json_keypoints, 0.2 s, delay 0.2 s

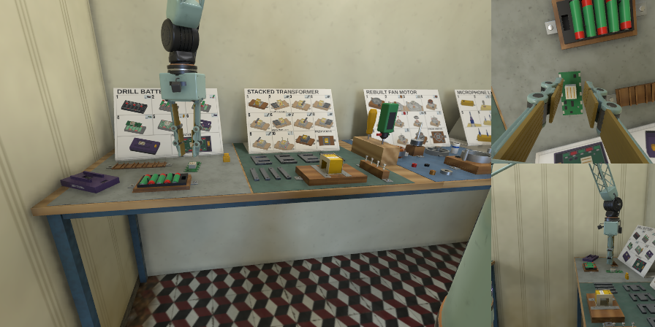R 722 443 77, -1 0 -100, 33 94 0, 38. Base. Camera -56 375 294, 93 -16 -33, -16 -99 1
{"arm": {"points": [723.4, 442.7, 196.6, 712.5, 415.6, 76.6, 731.7, 470.4, 76.6]}, "base": [0.0, 0.0, 0.000]}

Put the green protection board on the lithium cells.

{"arm": {"points": [741.2, 433.4, 183.8, 737.6, 405.0, 63.7, 745.1, 462.6, 63.9]}}
